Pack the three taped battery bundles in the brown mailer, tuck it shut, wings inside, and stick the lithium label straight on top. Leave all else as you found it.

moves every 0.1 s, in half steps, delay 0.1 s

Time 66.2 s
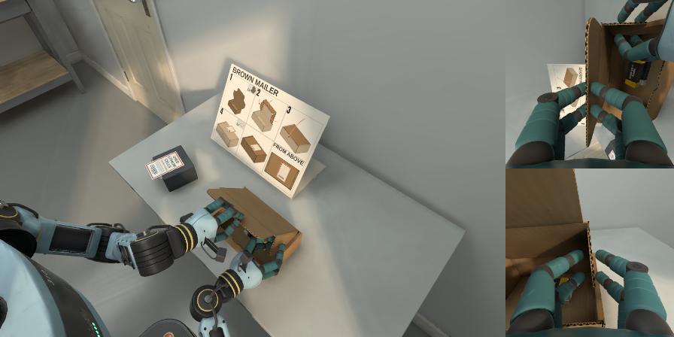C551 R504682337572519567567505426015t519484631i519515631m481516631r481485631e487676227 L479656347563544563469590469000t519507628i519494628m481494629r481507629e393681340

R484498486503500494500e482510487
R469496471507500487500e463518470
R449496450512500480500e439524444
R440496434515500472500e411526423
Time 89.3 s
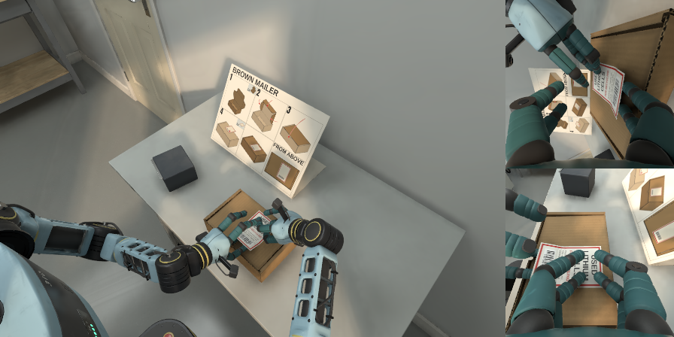C551 R500685357446564555571499571012t519486631i519514631m481514631r481486631e505654255 L484679347564542564470591470078t519551630i519457631m481457631r481551630e385683344

L488500490t500478498i500527495m500526495r500467495
Rm500515505 L483498484t500504500i500486501m500486501r500509500
L477498478
L473498476i500476502
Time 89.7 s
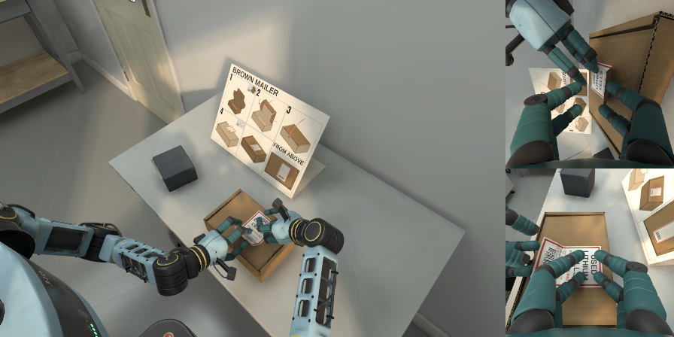C551 R500685357446564555571499571012t519486631i519514631m481513631r481486631e505654255 L482679346564542564470591470035t519531630i519480629m481479628r481522629e384684343

Rm500516504 L474498477m500489500
L478498480r500504500
L486500487
hold
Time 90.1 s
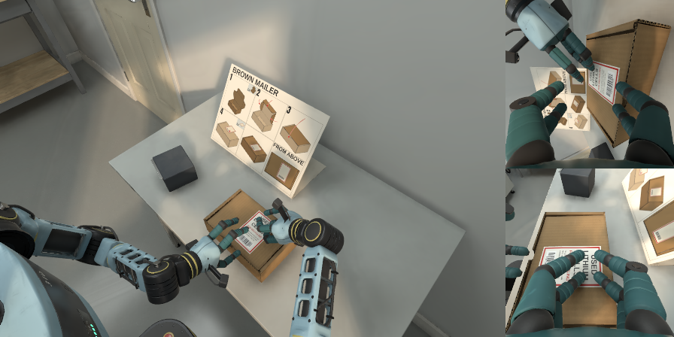C551 R500685357446564555571499571012t519486631i519514631m481513631r481486631e505654255 L478678342564542564470591470071t519544631i519456631m481456631r481544631e382685342

Rm500516504
Rm500517504
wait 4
L502502504
hold
Rm500518503
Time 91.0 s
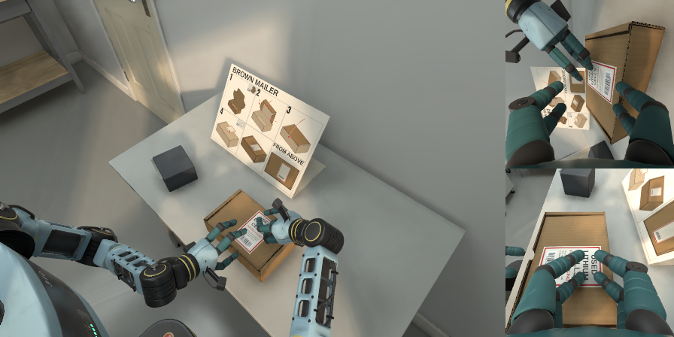C551 R500685357446564555571499571012t519486631i519514631m481514631r481486631e505654255 L477678341564542564470591470072t519544631i519456631m481456631r481544631e382685341

hold
hold
R497504499 L494490506
R491494496 L485480515496498500500
R479480486m500517504 L469472544491496500500e482496525
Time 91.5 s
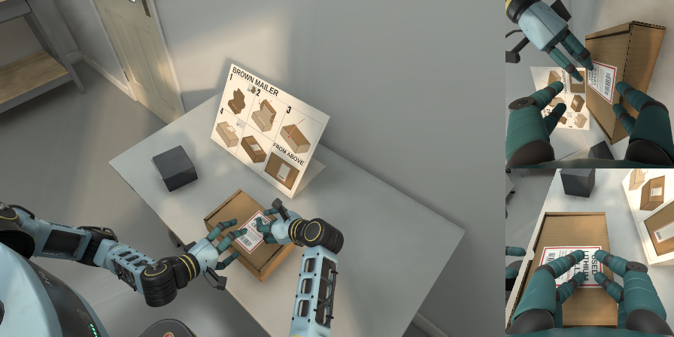C551 R499685357446564554571499571012t519486631i519514631m481515631r481486631e505654255 L477678341564542564470591470072t519544631i519456631m481456631r481544631e382685342

R461470478497504499500 L454472576487494500500
R439470471493512495500m500498500 L444476604485492501500
R423482471491518491500m500488498 L440484618482492500500
R428500475491520491500m500485497 L442494626480492501500
